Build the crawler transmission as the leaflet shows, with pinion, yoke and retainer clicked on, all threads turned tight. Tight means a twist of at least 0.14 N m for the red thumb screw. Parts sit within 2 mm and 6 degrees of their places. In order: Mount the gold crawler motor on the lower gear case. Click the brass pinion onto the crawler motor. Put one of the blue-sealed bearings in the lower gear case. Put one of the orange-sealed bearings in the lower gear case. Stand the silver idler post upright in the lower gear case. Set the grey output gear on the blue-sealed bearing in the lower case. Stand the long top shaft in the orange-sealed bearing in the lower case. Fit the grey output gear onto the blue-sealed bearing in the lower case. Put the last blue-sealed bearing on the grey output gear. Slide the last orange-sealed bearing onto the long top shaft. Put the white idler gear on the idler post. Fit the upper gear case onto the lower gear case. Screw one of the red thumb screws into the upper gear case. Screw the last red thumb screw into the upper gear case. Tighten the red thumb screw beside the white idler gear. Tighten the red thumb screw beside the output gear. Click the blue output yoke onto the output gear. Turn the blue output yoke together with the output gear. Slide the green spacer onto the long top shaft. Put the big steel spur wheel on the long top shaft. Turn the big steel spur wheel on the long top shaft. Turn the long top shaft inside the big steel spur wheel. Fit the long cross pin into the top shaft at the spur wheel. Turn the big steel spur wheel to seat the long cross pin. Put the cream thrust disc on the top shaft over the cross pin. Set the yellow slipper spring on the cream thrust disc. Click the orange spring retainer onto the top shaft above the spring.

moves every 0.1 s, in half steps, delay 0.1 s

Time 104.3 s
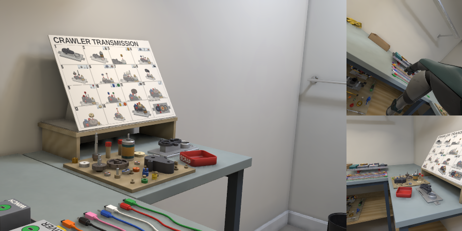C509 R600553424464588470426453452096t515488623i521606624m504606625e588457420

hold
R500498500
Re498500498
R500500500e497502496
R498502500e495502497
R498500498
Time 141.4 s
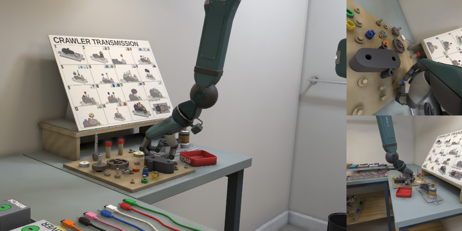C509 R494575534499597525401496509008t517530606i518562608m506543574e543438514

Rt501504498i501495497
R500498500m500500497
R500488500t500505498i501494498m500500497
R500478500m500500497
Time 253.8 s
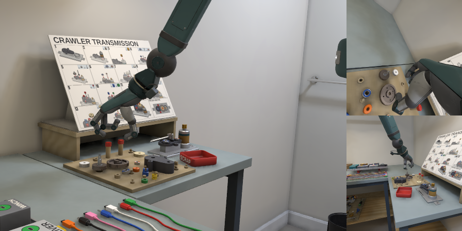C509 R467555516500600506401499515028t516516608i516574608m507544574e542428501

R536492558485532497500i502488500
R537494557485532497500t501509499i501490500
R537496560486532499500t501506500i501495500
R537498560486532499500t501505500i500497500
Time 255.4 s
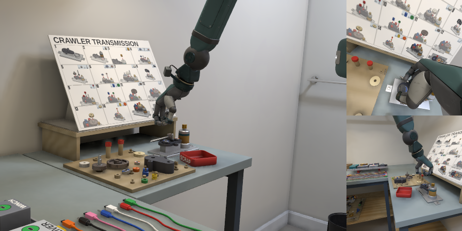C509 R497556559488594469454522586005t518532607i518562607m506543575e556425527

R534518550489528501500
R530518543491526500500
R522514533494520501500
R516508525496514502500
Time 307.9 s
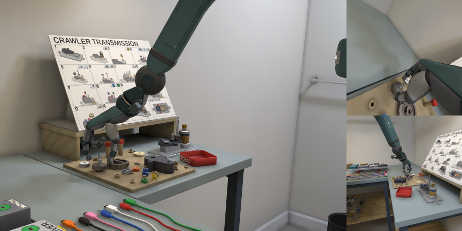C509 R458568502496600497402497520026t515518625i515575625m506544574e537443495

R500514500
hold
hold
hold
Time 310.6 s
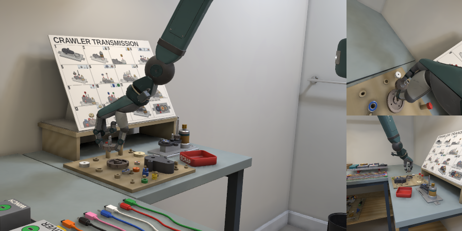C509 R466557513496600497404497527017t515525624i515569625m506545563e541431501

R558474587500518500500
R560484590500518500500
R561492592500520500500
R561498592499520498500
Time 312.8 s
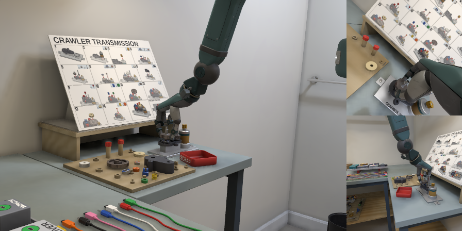C509 R499562562495600499421497561017t515525624i515569625m506545563e554429528

R500506500
hold
hold
hold
R500504500
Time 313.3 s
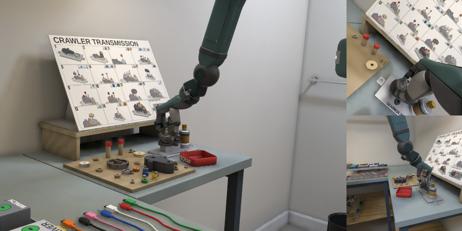C509 R499563562495600499421497561017t515525624i515569625m506545563e554430528

R500506500
hold
R500500500
R500500500
hold
Rt500514497i502486497
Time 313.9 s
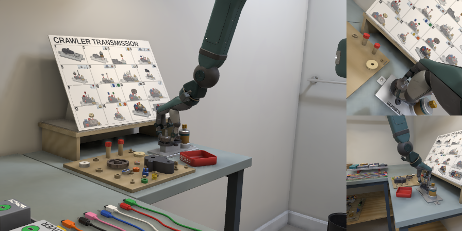C509 R499564562495600499421497561017t515525624i515569625m506545563e554431529

Rt500505499i501495499
Rt500499500i500501500
Rt500497500i500503500
Rt500496500i500504500
hold
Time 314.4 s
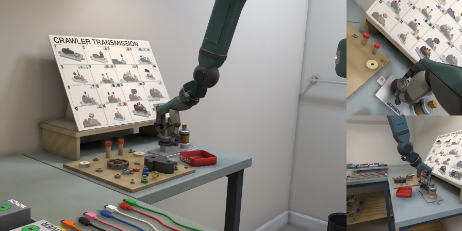C509 R499564562495600499421497561021t515522624i514572625m506545563e554431529

Rt500497500i500501500m500499502
Rm500499505
R500498500i501500500m500498507
R500490500m500499507
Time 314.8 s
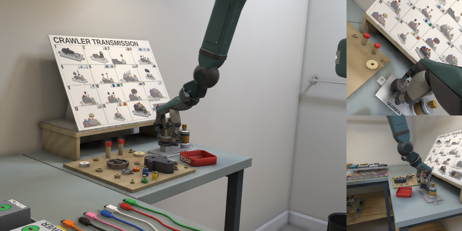C509 R499564562495600499421497561024t515520624i515573625m506544568e554431529

R500478500i500501500m500500506
R502466499i500501500
R500460500
R500464500m500500501
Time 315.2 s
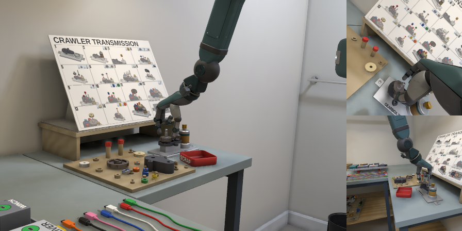C509 R499558562495600499421496561024t515519624i515574625m506543573e555426527

R500472500
R500484500
hold
hold
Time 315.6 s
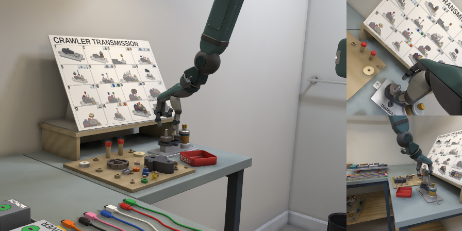C509 R499554562495600499421497561024t515519624i515574625m506543574e557423527

hold
Rt505502500i500504500m500500502
Rt529516498i501519499m499503518
Rt549537485i504542492m497528545
Rt547556468i507559476m497579544
Rt520564456i509544477m499599514
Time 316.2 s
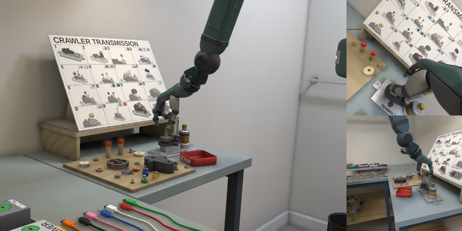C509 R499554562495600499421497561024t555542618i517605622m504555609e556423527

Rt493553461i508522484m501581482
Rt484531478i505508493
Rt491510494i501500501m501512489
Rt496494507i494478517m499487509
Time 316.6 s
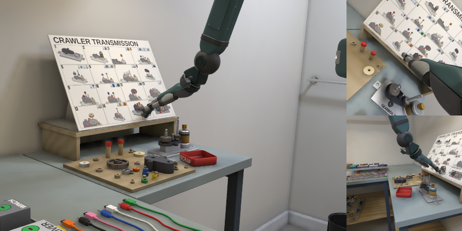C509 R499554562495600499421497561028t560602574i526640601m504650605e556423527

Rt494479513i490445527m499431519
Rt483465512i493422520m501399489
Rt471456502i497432506m503416460
Rt472462494i501458497m503461456
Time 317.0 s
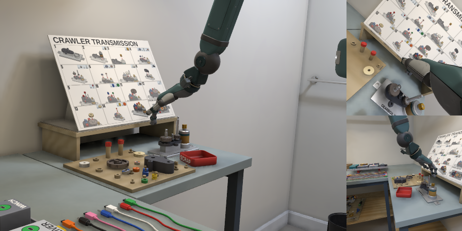C509 R499554562495600499421497561000t547578588i517576629m504563612e556423527

Rt480476494i501484497
Rt490488497m500498493
Rt494496498i500497499m500499495
R496494493500498500500t497498499i500497499m500500496
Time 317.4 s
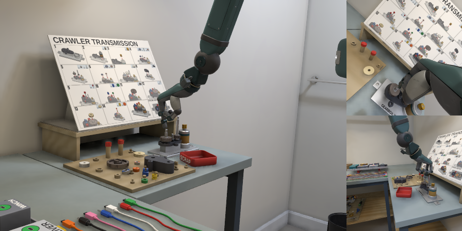C509 R499554562495600499421497561000t523546582i517550625m506543578e556423527

R490484478501494502500t499499499
R481474456503488501500t499500499
R471468434503484501500t500500499
R465474419504480503500
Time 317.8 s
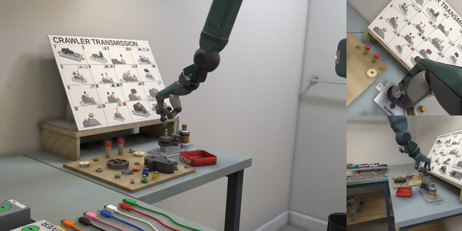C509 R496550556495600500418496557000t521544581i517547624m506544575e556419522

R461484410504478503500
R461504405504476503500
R460526408504476503500
R465546419504480503500
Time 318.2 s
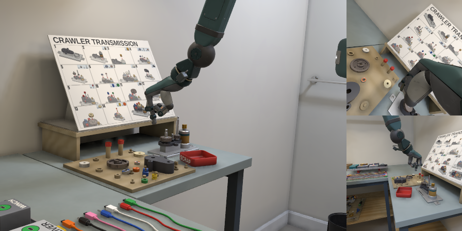C509 R488549538493600502410493543000t521544580i517547624m506544575e551419512

R472558435502484504500
R481556451501488502500
R487548466501492502500
R492534477
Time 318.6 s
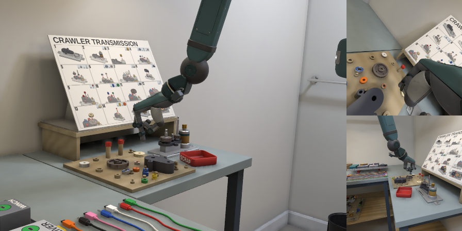C509 R483560526491600503406491533000t521544580i517547624m506544575e544428508

R495522487501498502500
R496512493
hold
R499500498500500500500
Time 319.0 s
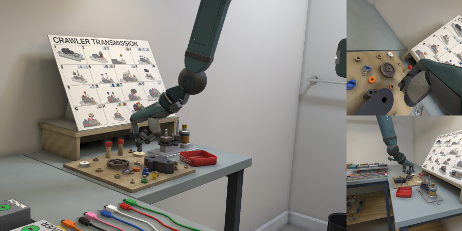C509 R482564524490599503405490531000t521544580i517547624m506544575e543432508

hold
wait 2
R498510496500498500500
R494522492
R493528490
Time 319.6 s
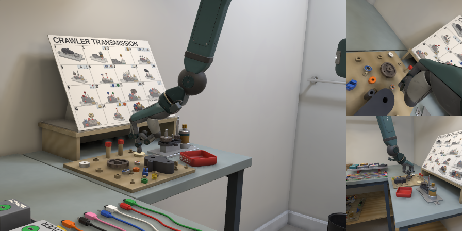C509 R481565523491599503405490530000t521544580i517547624m506544575e542433507

R496526493
R499518498
R500512500
R498506501
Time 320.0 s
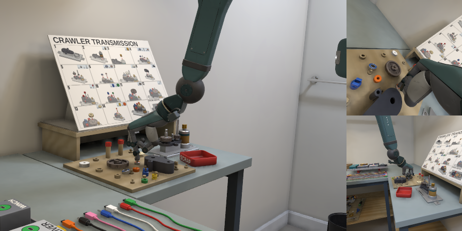C509 R481570522491600503405490530000t521544580i517547624m506544575e541437507

hold
hold
R499502507
R496502514500502500500i500502501
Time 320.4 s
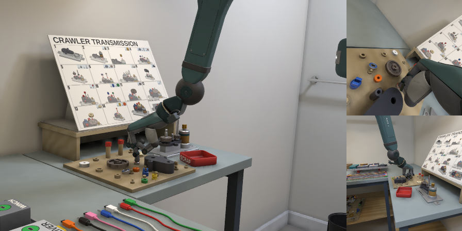C509 R480570522490599503405490530000t521544580i517547624m506544575e541438507

R493502520
R493502522500504500500
R493502522i499504501
R493502520500504500500
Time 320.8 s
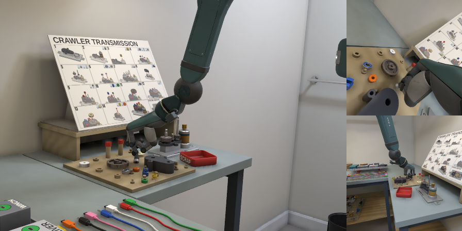C509 R479570526490599503406490532000t521544580i518547624m506544575e541439509

R493500520
R495500516500502500500i500500501
hold
R499500503i500499500
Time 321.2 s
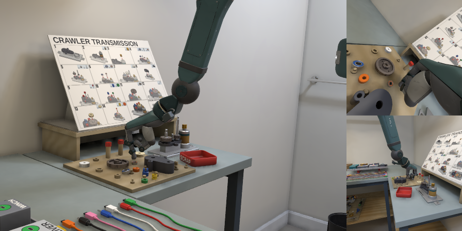C509 R478571529491599503406490534000t521544580i517549625m506544575e542439511

hold
hold
R501484497
R500468491501498502500
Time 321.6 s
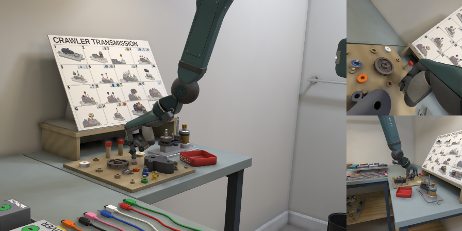C509 R478570529491599503406490534000t521544580i517548625m506544575e542438510

R499460469503494505500
R500466445503490510500
R500476428503488514500
R498488420504486516500
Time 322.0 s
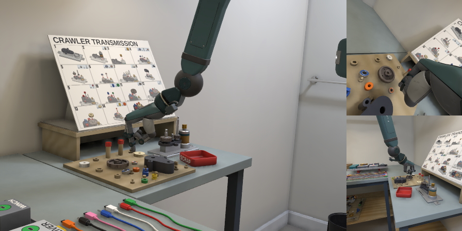C509 R477563520484599505405483528000t521544580i517548625m506544575e542432505

R499498421504484516500
R500504428503486514500
R498506442501490511500
R498506458500492509500
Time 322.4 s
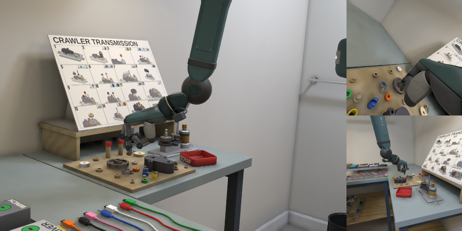C509 R477563506474596505405473518000t521544580i517548625m506544575e539434498

R499506473
R500504484499496503500
R500502491501498502500
hold
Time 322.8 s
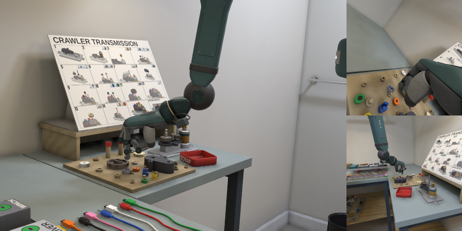C509 R476563502471596505406470515000t521544580i517548625m506544575e539436496

hold
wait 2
R497506499500500496500
R495512496498500492500
R494516494499498489500
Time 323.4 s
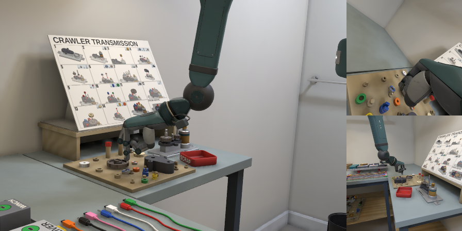C509 R476565501473596504405473515000t521544580i517548625m506544575e538436495

R494516494498498488500
R495518496499500489500
R496520497499500494500
R497518499
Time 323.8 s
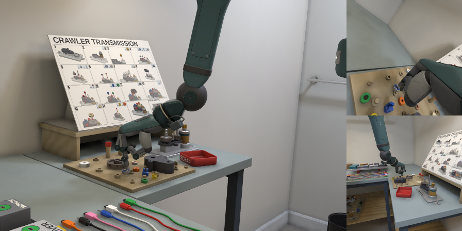C509 R475569500480598503403480515000t521544580i517548625m506544575e538438495

R499514498
R500506500500500500500
hold
hold
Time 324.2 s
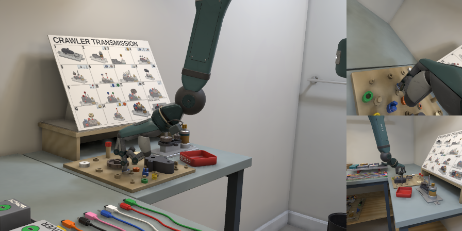C509 R475570500480598503403480514000t521544580i517548625m506544575e537440495

Ri500499500
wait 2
R496504497
R494504497
R492504493500498500500i500499500
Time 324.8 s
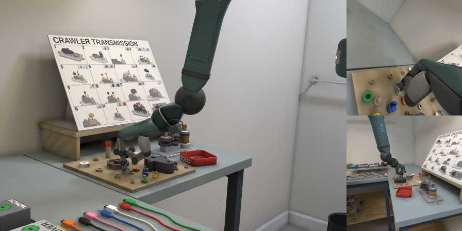C509 R474570500480598503403480514000t521544580i517547624m506544575e537440494

R492504493
R492504493
R494504492499498498500i500501500
R494504492
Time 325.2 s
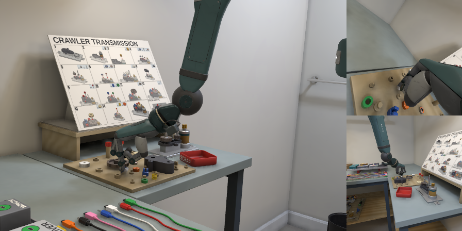C509 R473571499480598503403480513000t521544580i517546624m506544575e537441494

R494504492500498500500i500502501
hold
hold
R500500500i499502501
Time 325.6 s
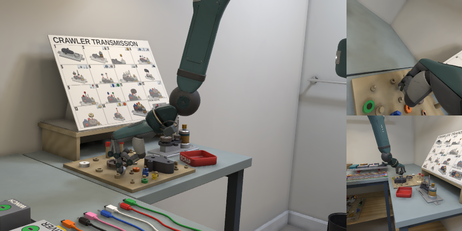C509 R472571497480598502403480512000t521544580i518547624m506544575e537441493

hold
hold
hold
hold
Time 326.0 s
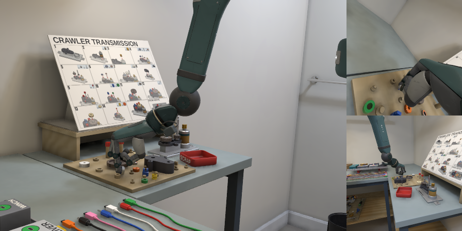C509 R472571497480598502403480512000t521544580i517549625m506544575e537441493

Ri500499500
R500498500
R501496502
R501494502
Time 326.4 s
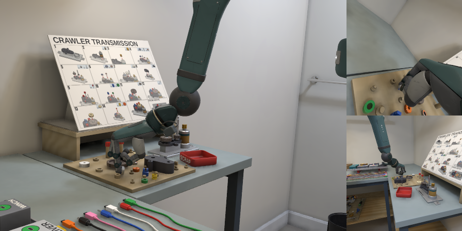C509 R472571497480598502403480512000t521544580i517548625m506544575e537441493

R501494502
R503494501
R503494501
R500492500
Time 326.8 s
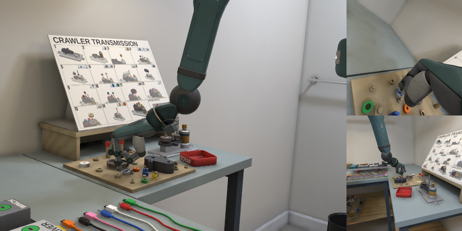C509 R472570498480598503403480512000t521544580i517547624m506544575e537440493

R498492501
R500492500
R500494500
R500494500
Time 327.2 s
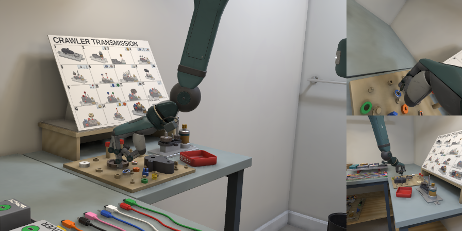C509 R472568498480598503403480512000t521544580i517547624m506544575e538438493

R500494500
R502492504
R503488510500502500500
R503482519500504500500
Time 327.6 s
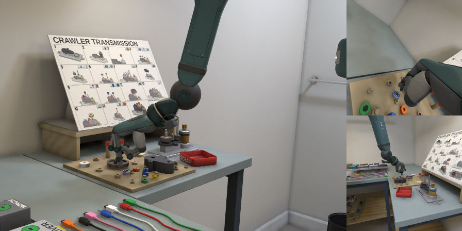C509 R472567498480598503403480513000t521544580i517547624m506544575e538437493

R504476525500504500500
R504476525500504500500
R504480520500504500500
R503488514
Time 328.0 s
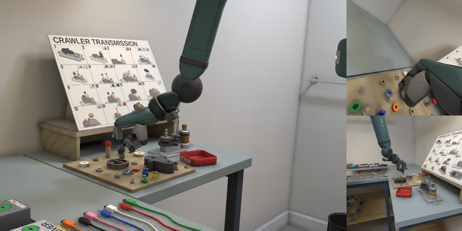C509 R473562502480598503403480516000t521544580i517547624m506544575e540432496

hold
hold
R500498500
hold
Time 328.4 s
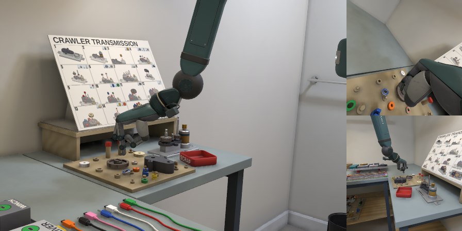C509 R473561504480598504403480516000t521544580i517547624m506544575e540432496

hold
hold
R504510503500500496500
R508520502498502492500
R513526502497502490500
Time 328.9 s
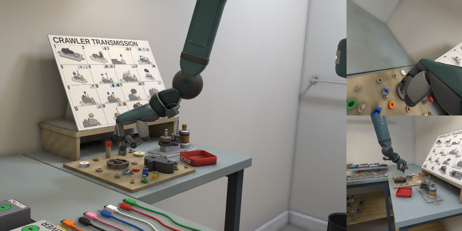C509 R474563504483598503403483517000t521544580i517547624m506544575e540433496

R514528501498502488500
R513530502499500489500
R506528503499500494500
R504524503
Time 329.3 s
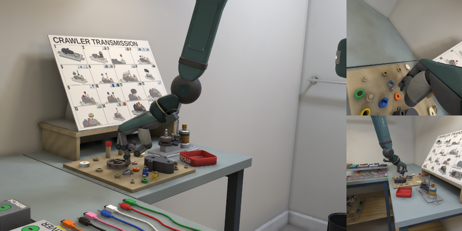C509 R477569504490599502402489518000t521544580i517547624m506544575e539436497

R503518501
R500508500500500500500
hold
R500500500
